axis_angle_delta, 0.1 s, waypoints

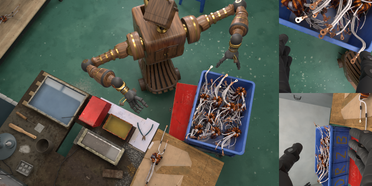R 556 -306 339, 80 48 -36, -16 -42 -89, 87, tips 0 -54 145, 23 51 147, 0 51 147, -23 51 147. L 422 376 254, 33 -13 -93, -30 -95 3, 126, tips 0 76 145, 23 -74 147, 0 -74 147, -23 -74 147. Camera 1034 -361 1891, -35 4 -94, 29 95 -7

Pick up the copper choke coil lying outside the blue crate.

right position: 3.6 1.0 -2.6; rotation: 0.96 -0.29 0.06 13.3; gripper: 8.8; thumb: 0.0 0.0 0.0; index: 0.0 0.0 0.0; middle: 0.0 0.0 0.0; ring: 0.0 0.0 0.0
left position: 0.0 0.0 0.0; rotation: 0.77 0.62 0.14 0.1
